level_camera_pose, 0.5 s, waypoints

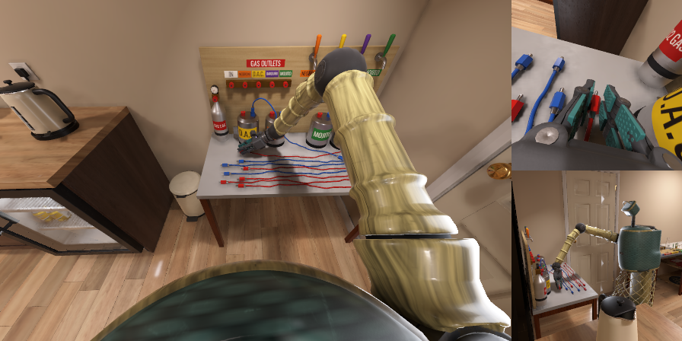R -77 635 781, -82 57 7, 7 -1 100, 19. Base. Camera 686, 0 72 69, 100 0 0
R481659445418557507507499600019 B500500500

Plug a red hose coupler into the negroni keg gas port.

R490636431422562492471476593000
